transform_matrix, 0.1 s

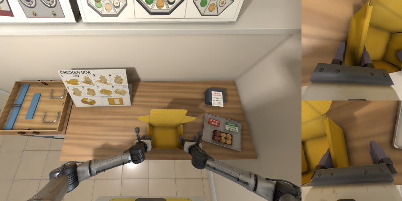R 272 -242 63, 64 5 -76, -5 -99 -11, 90. L 269 24 58, 49 -27 -83, -2 -95 30, 37. Base. Head 0 69. Camera 216 0 885, 36 0 -93, 0 -100 0
right matrix: 0.764 -0.048 0.644 0.272 -0.108 -0.993 0.054 -0.242 0.636 -0.110 -0.764 0.063; gripper: 0.090
left matrix: 0.874 -0.016 0.485 0.269 0.131 -0.955 -0.267 0.024 0.468 0.297 -0.832 0.058; gripper: 0.037
base: 0.000 0.000 0.000
head: 0.001 1.201

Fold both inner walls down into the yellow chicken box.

right matrix: 0.821 -0.057 0.567 0.273 -0.097 -0.994 0.040 -0.240 0.562 -0.088 -0.822 0.059; gripper: 0.085
left matrix: 0.902 -0.007 0.431 0.271 0.104 -0.967 -0.234 0.025 0.418 0.256 -0.871 0.055; gripper: 0.032
